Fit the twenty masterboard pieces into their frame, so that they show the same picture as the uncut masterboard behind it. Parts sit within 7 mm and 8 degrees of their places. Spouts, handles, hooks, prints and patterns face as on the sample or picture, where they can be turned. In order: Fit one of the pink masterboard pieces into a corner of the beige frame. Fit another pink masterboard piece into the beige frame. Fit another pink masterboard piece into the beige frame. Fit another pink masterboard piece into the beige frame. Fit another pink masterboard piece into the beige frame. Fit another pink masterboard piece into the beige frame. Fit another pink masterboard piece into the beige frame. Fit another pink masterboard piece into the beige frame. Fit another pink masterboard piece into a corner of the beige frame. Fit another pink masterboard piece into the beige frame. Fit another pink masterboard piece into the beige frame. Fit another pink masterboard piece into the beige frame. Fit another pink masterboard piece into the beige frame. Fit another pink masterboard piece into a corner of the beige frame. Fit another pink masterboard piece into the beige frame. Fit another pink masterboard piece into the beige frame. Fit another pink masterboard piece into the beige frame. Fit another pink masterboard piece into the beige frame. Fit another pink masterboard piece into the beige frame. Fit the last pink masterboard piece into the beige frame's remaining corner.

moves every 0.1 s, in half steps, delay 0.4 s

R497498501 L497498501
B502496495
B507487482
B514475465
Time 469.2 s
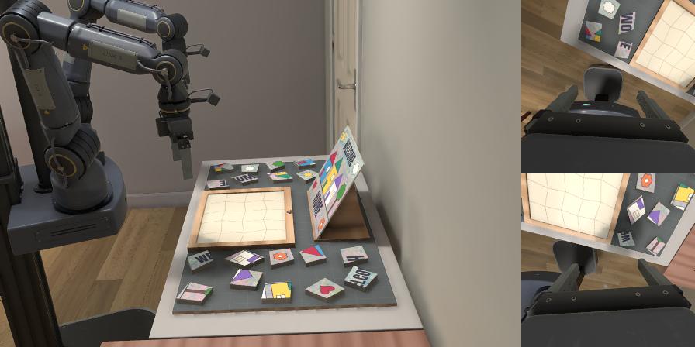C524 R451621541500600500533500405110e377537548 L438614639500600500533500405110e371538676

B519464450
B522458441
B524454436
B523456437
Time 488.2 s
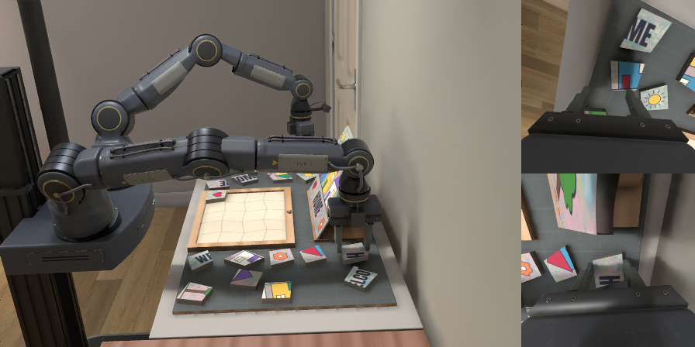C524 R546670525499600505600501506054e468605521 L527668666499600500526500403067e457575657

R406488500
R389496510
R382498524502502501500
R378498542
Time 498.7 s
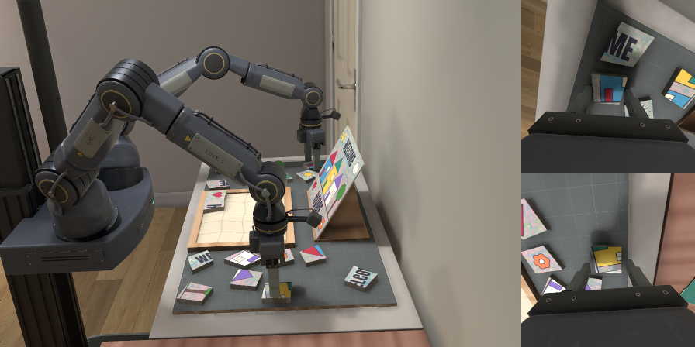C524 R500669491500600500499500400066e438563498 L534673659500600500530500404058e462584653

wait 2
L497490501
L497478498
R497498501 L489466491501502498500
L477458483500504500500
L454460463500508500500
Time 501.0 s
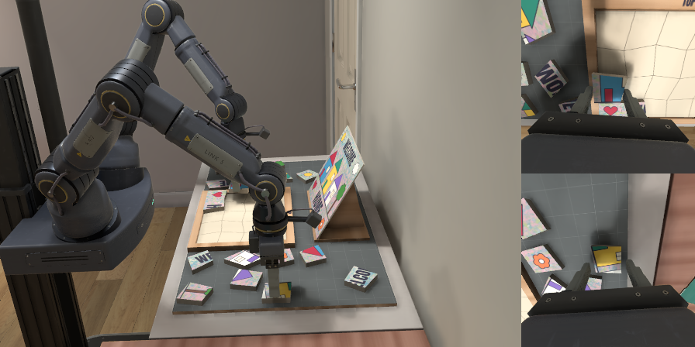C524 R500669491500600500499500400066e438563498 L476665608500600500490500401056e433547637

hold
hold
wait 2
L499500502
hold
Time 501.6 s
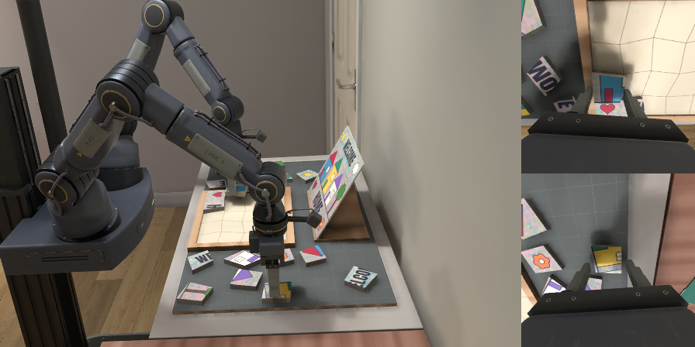C524 R500669491500600500499500400066e438563498 L474666607500600500489500401056e433547636

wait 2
L496502503
L496508503
L496512503
L496512503
L496512503
L496512503
L495508504
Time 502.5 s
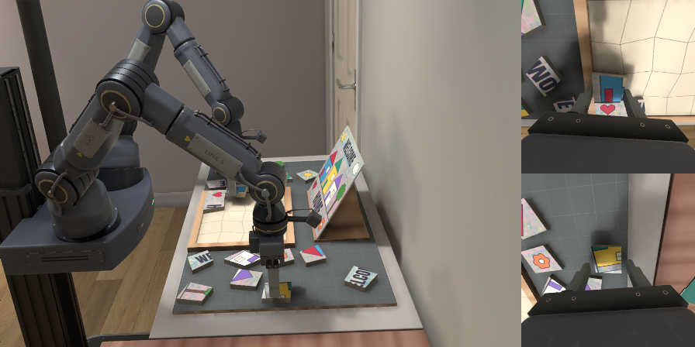C524 R500669491500600500499500400066e438563498 L474667607500600500489500401056e433547635

L495504504498500499508
L497500505
L498500503500500500500
hold
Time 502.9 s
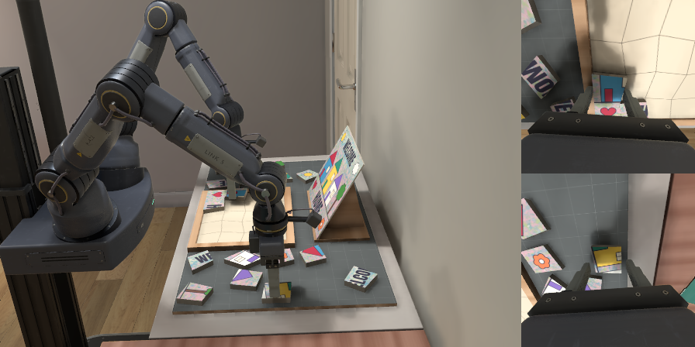C524 R500669491500600500499500400066e438563498 L474670608500600500489500401056e435549634

hold
hold
L497490501
L497480505500498500500
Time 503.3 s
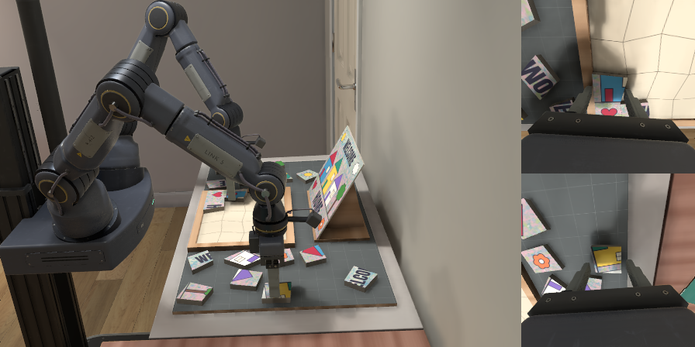C524 R500669491500600500499500400066e438563498 L473671608500600499489499401064e435549635

L502472517500492500500
L508470534500486500500
L514474561500474500500
L517484580500464500500
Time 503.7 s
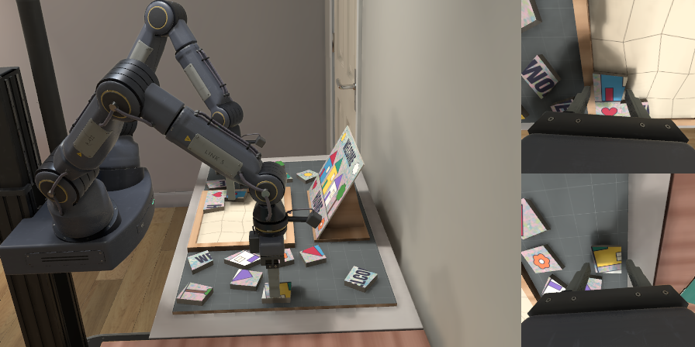C524 R500669491500600500499500400066e438563498 L473670608500600500489500401064e435548635

L520498591500458500500
L523510591500460500500
L521516582501464498500
L515518563501470498500
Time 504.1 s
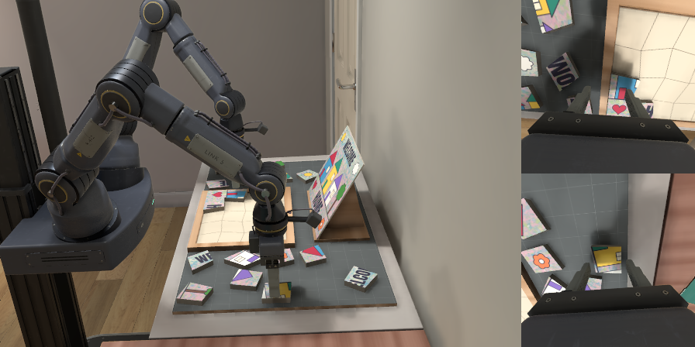C524 R500669491500600500499500400066e438563498 L476664618500600500504500400064e431546640

L507514541500482500500
L503510520500492500500
hold
L499500502
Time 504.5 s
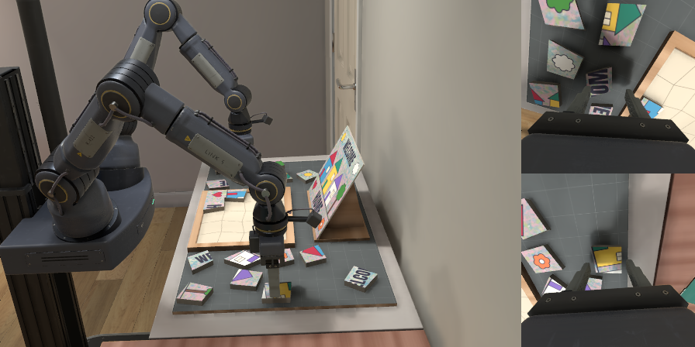C524 R500669491500600500499500400066e438563498 L481666636500600500532500405064e431547647

hold
hold
L497506501
L497514498500498500500
L497520498
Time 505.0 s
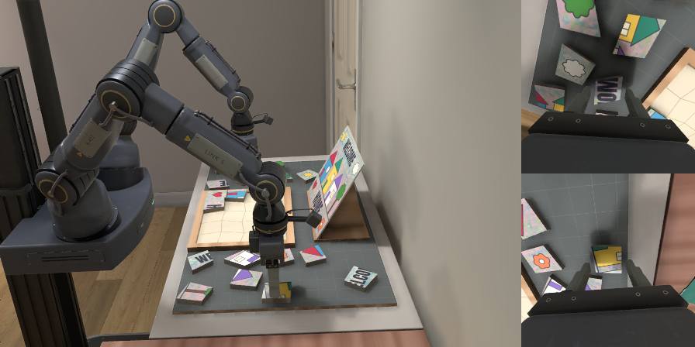C524 R500669491500600500499500400066e438563498 L482668640500600500538500408064e433548648

L497520501
L499512502
L497506501
hold
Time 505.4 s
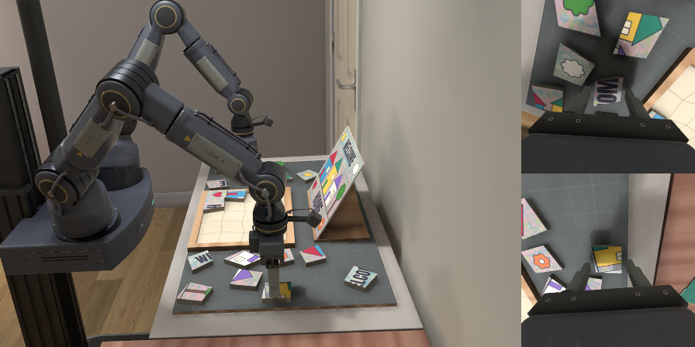C524 R500669491500600500499500400066e438563498 L482671640500600500539500408064e434549648

hold
L500498500500500500497
hold
hold
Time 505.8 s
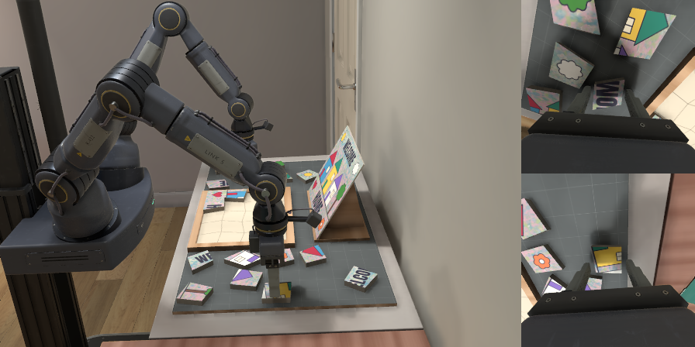C524 R500669491500600500499500400066e438563498 L481673640500600500539500408064e436550647

hold
L497500501500500500497
hold
L499498502500500500497
L499498502
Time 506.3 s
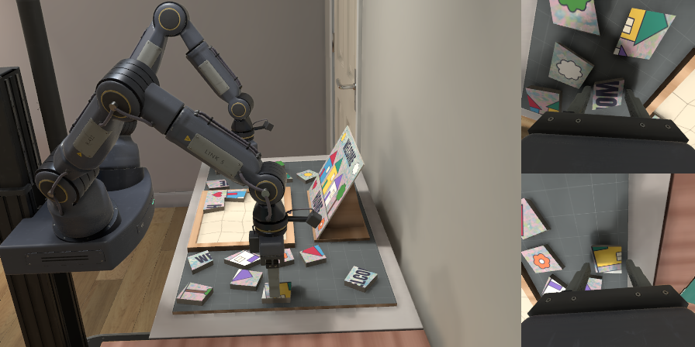C524 R500669491500600500499500400066e438563498 L482673640500600500539500408061e437551647

L499498502500500500497
L497500501
hold
hold
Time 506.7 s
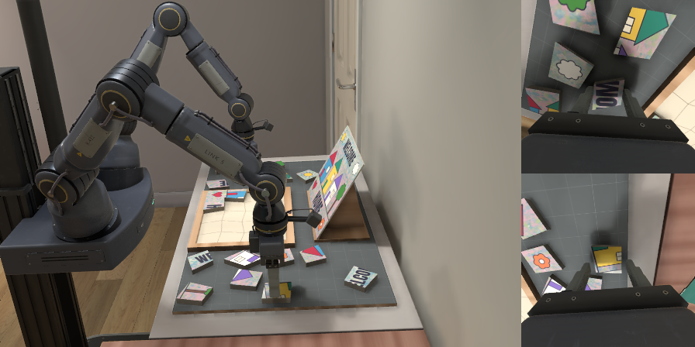C524 R500669491500600500499500400066e438563498 L482673640500600500539500408055e437551647

L497490501
L497478498500502500500
L495466493500508500500
L493460480500520500500
L484462455500542500500
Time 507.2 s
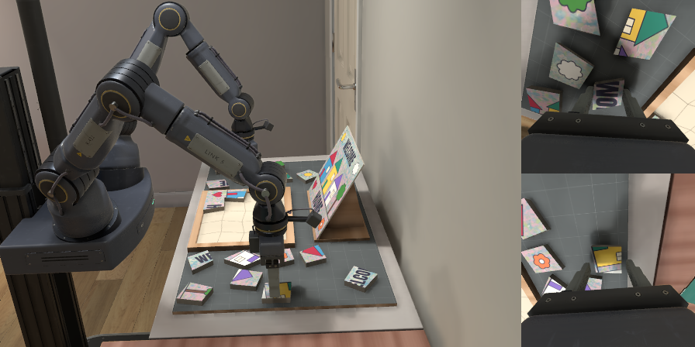C524 R500669491500600500499500400066e438563498 L482673640500600500539500408054e437551647

L476470432500564500500
L470484415500580500500
L466494405500588500500
L466498401500592500500
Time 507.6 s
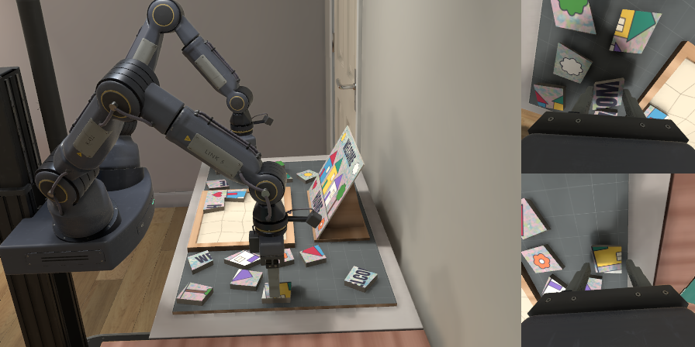C524 R500669491500600500499500400066e438563498 L481667638500600500532500405054e432547648

L467500399500594500500
L466500401500592500500
L466500401497592501500
L466502401497592501500
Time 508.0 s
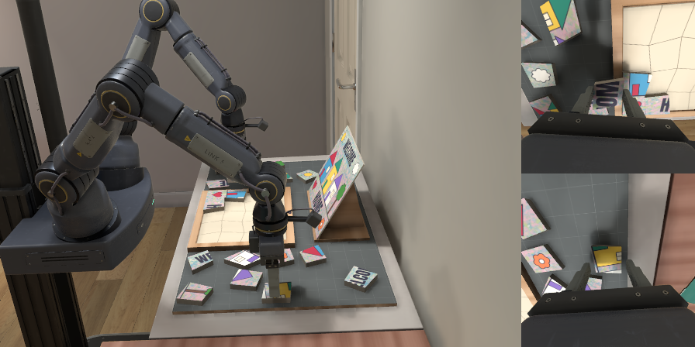C524 R500669491500600500499500400066e438563498 L475663620500600500475500403054e429545645

L468506409500586500500
L472510423500572500500
L478512437500558500500
L485512462498536499500
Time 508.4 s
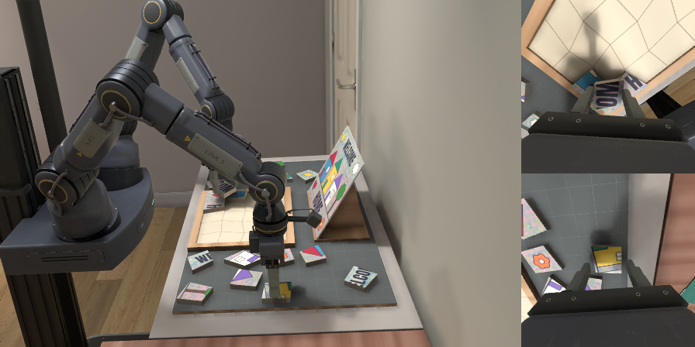C524 R500669491500600500499500400066e438563498 L468663597500600500418500443054e433547638

L492508482498518499500
hold
hold
hold
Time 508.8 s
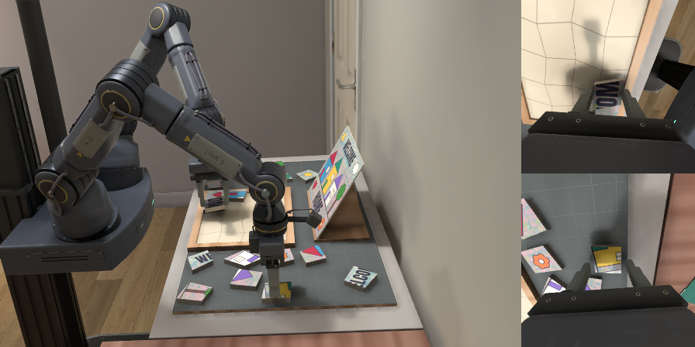C524 R500669491500600500499500400066e438563498 L462665580500600501400500497054e438551630

L497504505499500502500
L496508507
L496512507
L497514505
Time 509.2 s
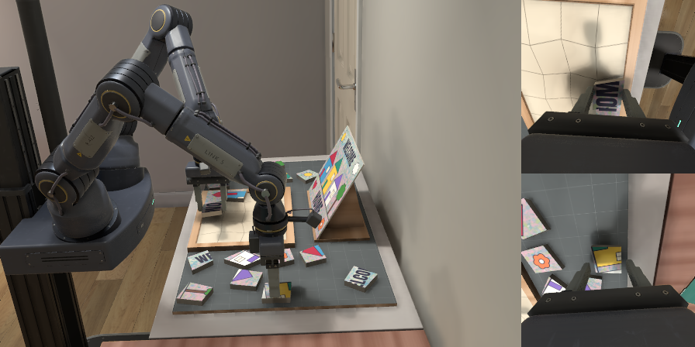C524 R500669491500600500499500400066e438563498 L461666577500600500400500505054e439552628

L498514503
L498512503
L496506503
L494502503500500500508
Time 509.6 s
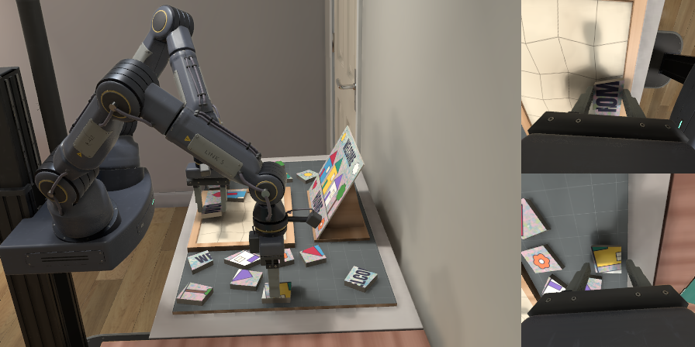C524 R500669491500600500499500400066e438563498 L461668578499600500400499505054e440553628

L495500502
hold
hold
hold
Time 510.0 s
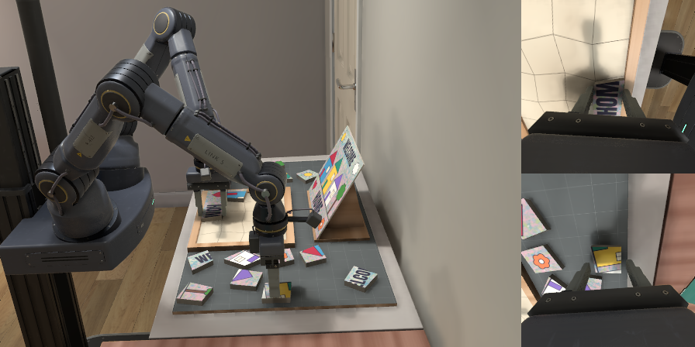C524 R500669491500600500499500400066e438563498 L460671578499600500400499505054e441554627

hold
hold
hold
L498492503
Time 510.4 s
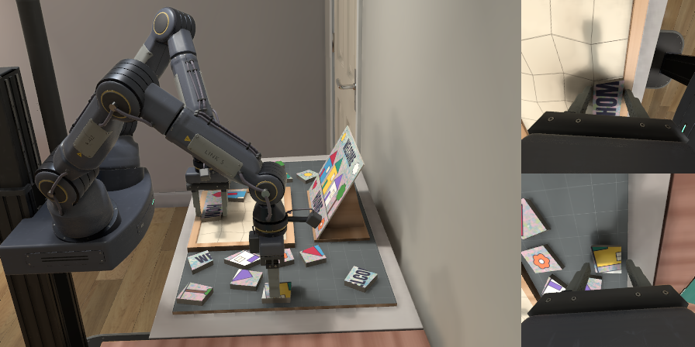C524 R500669491500600500499500400066e438563498 L460671578499600500400499505062e441554627

L502482505
L515472515
L530468528500500500513
L552474550500502500500
L572482568
L582490582500504500500
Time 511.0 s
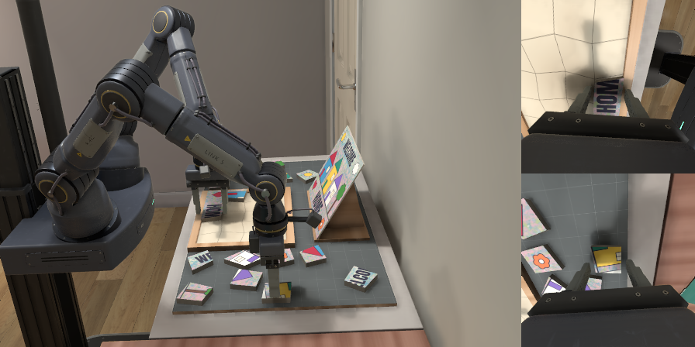C524 R500669491500600500499500400066e438563498 L461669579499600500400499505062e440553628

L580496586
L580500588501504498500
L583500589501504498500
L587500587
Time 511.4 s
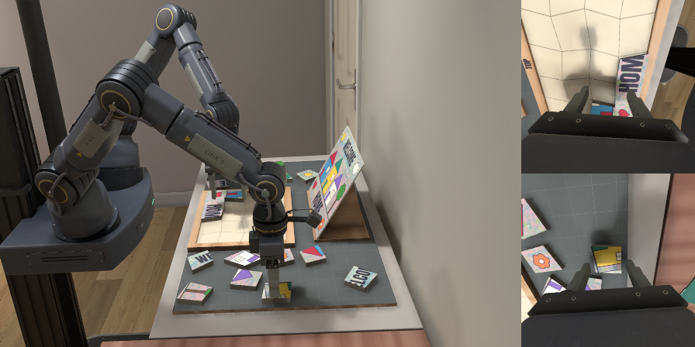C524 R500669491500600500499500400066e438563498 L474664591499600500400499506075e441553638

L590500582500504500500
L593500575
L597498568501504498500
L603498557
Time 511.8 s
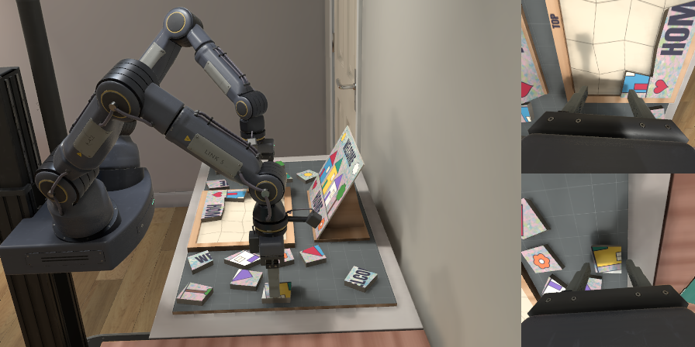C524 R500669491500600500499500400066e438563498 L492664610499600500400499509075e444557649

L606500543499504497500
L604506528
L603510516501502498500
L588514506501502498500
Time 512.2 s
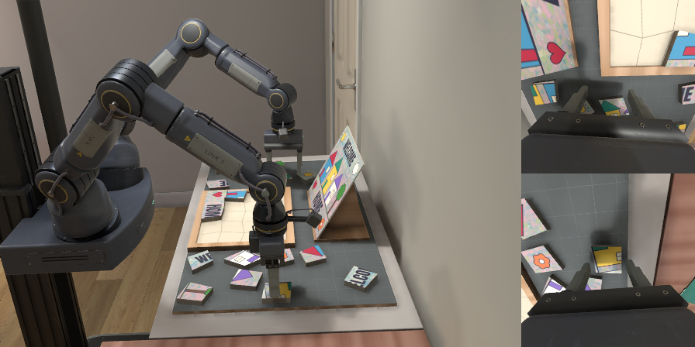C524 R500669491500600500499500400066e438563498 L514664626499600500401499512075e451566655

L572516499501502498500
L553514495501502498500
L531510494
L514508496
